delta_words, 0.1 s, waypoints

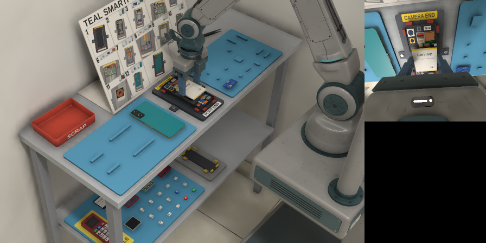R 62 1087 1303, 1 100 -1, 62 0 78, 61. Base. Camera 1134, 3 69 72, 100 -4 0

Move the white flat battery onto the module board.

R right 30 up 10 away 60 tipaway 0 close 8 B500500500
